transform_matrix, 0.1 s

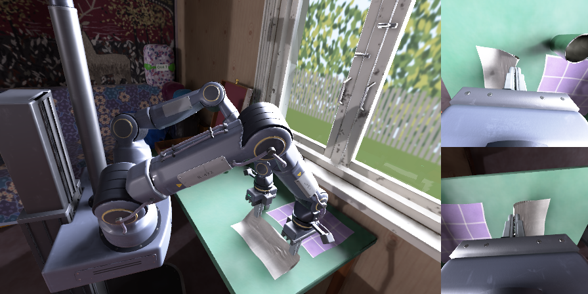R 549 -259 58, -1 0 -100, -98 -21 1, 2. L 509 -76 58, 0 0 -100, 98 21 0, 2. Base. Camera 129 -645 669, 30 84 -45, 95 -31 6
right matrix: 0.215 -0.977 -0.008 0.549 -0.977 -0.215 -0.003 -0.259 0.001 0.008 -1.000 0.058; gripper: 0.002
left matrix: -0.212 0.977 -0.002 0.509 0.977 0.212 0.003 -0.076 0.004 -0.002 -1.000 0.058; gripper: 0.002
base: 0.000 0.000 0.000

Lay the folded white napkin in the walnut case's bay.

right matrix: 0.223 -0.975 0.000 0.546 -0.975 -0.223 0.001 -0.259 0.000 0.000 -1.000 0.073; gripper: 0.000
left matrix: -0.222 0.975 -0.003 0.503 0.975 0.222 0.004 -0.077 0.004 -0.002 -1.000 0.074; gripper: 0.000
